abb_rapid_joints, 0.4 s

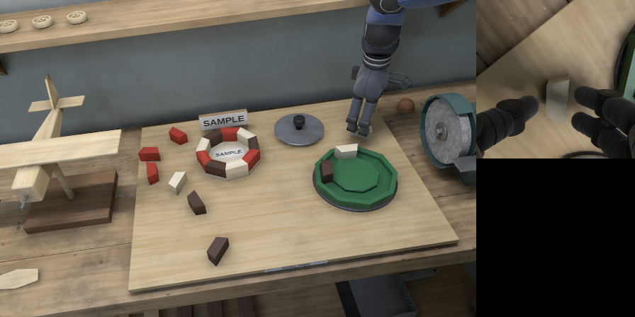R joints 121 47 -128 110 -69 11 19, 744 -346 74, 7 -3 -100, -63 77 -6, 35, tips 0 -29 176, 15 28 178, -15 28 178. Torso joints 647. Base. Camera 60 167 737, 70 -17 -69, -31 -95 -8
MoveAbsJ [121.4,46.8,-128.1,109.6,-69.1,10.8,19.1], vmax, fine, tool0;
g_MoveTo 35.0;
Set_thumb [0.0,-29.1,176.2];
Set_index [15.2,28.4,177.9];
Set_middle [-15.2,28.4,177.8];
Set_torso [647.5];
Set_base [0.0,0.0,0.0];

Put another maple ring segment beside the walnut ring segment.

MoveAbsJ [120.4,46.9,-128.1,109.7,-68.5,9.7,19.2], vmax, fine, tool0;
g_MoveTo 35.1;
Set_thumb [0.0,-29.9,177.2];
Set_index [15.2,27.7,178.1];
Set_middle [-15.2,27.7,178.0];
